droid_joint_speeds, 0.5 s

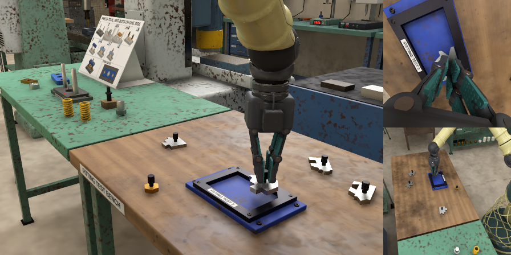R joints 163 49 -5 109 -55 -58 -25, 614 -555 75, 0 0 -100, 62 -79 0, 9. Torso joints 535. Camera 11 -863 406, 73 59 -35, 63 -78 -1

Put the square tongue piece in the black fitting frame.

[-0.02, 0.01, -0.01, 0.00, -0.01, 0.03, 0.00, 1.00, 0.000]
